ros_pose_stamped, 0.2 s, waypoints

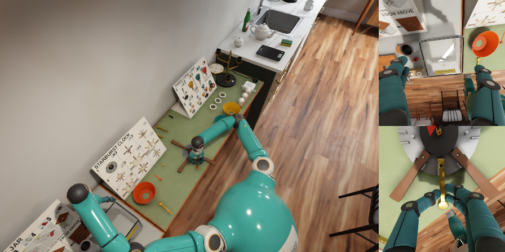R 450 -101 40, 0 1 -100, -56 -83 -1, 5, tips 0 -10 146, 12 12 147, -12 12 147. L 519 480 292, 0 0 -100, 0 -100 0, 126, tips 0 75 145, 12 -74 147, -12 -74 147. Base. Camera 34 411 1298, 41 -44 -80, -73 -68 0
right_pose: {position: {x: 0.4504, y: -0.1010, z: 0.0403}, orientation: {x: -0.956, y: 0.292, z: 0.000, w: 0.005}}
right_gripper: {position: 0.0051}
right_thumb: {thumb_x: 0.0000, thumb_y: -0.0100, thumb_z: 0.1456}
right_index: {index_x: 0.0115, index_y: 0.0123, index_z: 0.1468}
right_middle: {middle_x: -0.0115, middle_y: 0.0122, middle_z: 0.1468}
left_pose: {position: {x: 0.5186, y: 0.4800, z: 0.2916}, orientation: {x: 1.000, y: 0.000, z: 0.000, w: 0.000}}
left_gripper: {position: 0.1261}
left_thumb: {thumb_x: 0.0000, thumb_y: 0.0751, thumb_z: 0.1454}
left_index: {index_x: 0.0115, index_y: -0.0741, index_z: 0.1465}
left_middle: {middle_x: -0.0115, middle_y: -0.0741, middle_z: 0.1465}
base: {forward: 0.0000, left: 0.0000, turn_left: 0.000}

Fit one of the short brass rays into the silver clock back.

right_pose: {position: {x: 0.4502, y: -0.1025, z: 0.0353}, orientation: {x: -0.958, y: 0.288, z: 0.002, w: 0.002}}
right_gripper: {position: 0.0000}
right_thumb: {thumb_x: 0.0000, thumb_y: 0.0014, thumb_z: 0.1407}
right_index: {index_x: 0.0115, index_y: 0.0033, index_z: 0.1436}
right_middle: {middle_x: -0.0115, middle_y: 0.0033, middle_z: 0.1438}
left_pose: {position: {x: 0.5184, y: 0.4801, z: 0.2911}, orientation: {x: 1.000, y: 0.000, z: 0.000, w: 0.000}}
base: {forward: 0.0000, left: -0.0002, turn_left: 0.000}
